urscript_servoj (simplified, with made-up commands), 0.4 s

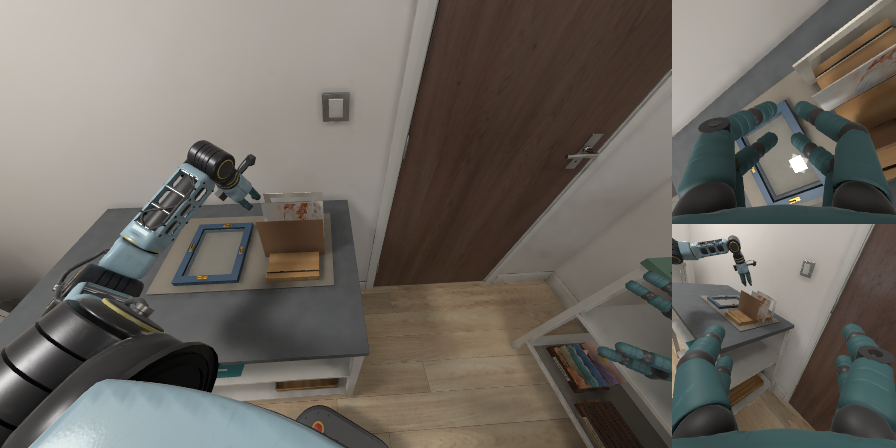R joints 14 96 -39 99 10 65 139, 444 -305 297, 35 93 -7, 91 -32 25, 112, tips 19 -66 131, 19 66 131, -19 66 131, -19 -66 131. L joints 4 56 12 106 39 -88 86, 491 520 197, 42 29 -86, -5 -94 -34, 16, tips 19 18 130, 19 -14 129, -19 -14 129, -19 15 129. Torso joints 760. Base. Head 26 46. Camera 125 35 642, 62 30 -72, 44 -90 0
right: servoj([0.2438, 1.6680, -0.6776, 1.7224, 0.1700, 1.1292, 2.4265])
right: rq_move(0)
right: set_thumb([0.019, -0.066, 0.131])
right: set_index([0.019, 0.066, 0.131])
right: set_middle([-0.019, 0.066, 0.131])
right: set_ring([-0.019, -0.066, 0.131])
left: servoj([0.0753, 0.9755, 0.2098, 1.8438, 0.6860, -1.5446, 1.4978])
left: rq_move(218)
left: set_thumb([0.019, 0.018, 0.130])
left: set_index([0.019, -0.014, 0.129])
left: set_middle([-0.019, -0.014, 0.129])
left: set_ring([-0.019, 0.015, 0.129])
set_torso([0.760])
set_base([0.000, 0.000, 0.0000])
set_head([0.4519, 0.8011])

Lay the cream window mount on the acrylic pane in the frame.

right: servoj([0.2438, 1.6688, -0.6780, 1.7227, 0.1707, 1.1300, 2.4257])
left: servoj([0.5111, 0.9576, -0.1109, 1.6200, 0.8421, -1.6174, 1.1714])
left: rq_move(188)
left: set_thumb([0.019, 0.023, 0.131])
left: set_index([0.019, -0.023, 0.131])
left: set_middle([-0.019, -0.023, 0.131])
left: set_ring([-0.019, 0.023, 0.131])
